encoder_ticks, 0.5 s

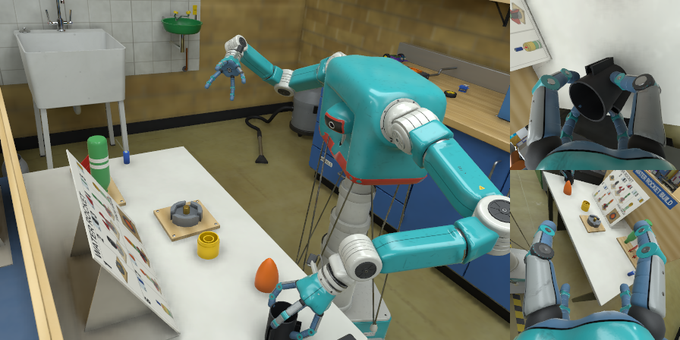R joints 29 55 4 103 111 -80 67, 466 -279 1045, 24 87 -44, 87 -39 -30, 126, tips 0 -73 123, 72 0 123, 0 72 123, -72 0 123. L joints -25 75 13 103 -103 43 -137, 386 596 823, 60 -4 -80, -61 -67 -42, 60, tips 0 37 123, 37 0 123, 0 -37 123, -36 0 123. Torso joints 403. Base. Camera 584 1189 1512, -15 -86 -48, -99 13 9
2383,2672,2088,3222,3307,1137,2812,126,0,-73,123,72,0,123,0,72,123,-72,0,123,1765,2904,2194,3215,879,2533,484,60,0,37,123,37,0,123,0,-37,123,-36,0,123,403,0,0,2048

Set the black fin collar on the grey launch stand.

2383,2672,2088,3222,3307,1137,2812,126,0,-73,123,72,0,123,0,72,123,-72,0,123,1894,2963,2121,3297,805,2599,667,45,0,22,118,14,0,115,0,-14,115,-14,0,115,403,0,0,2048
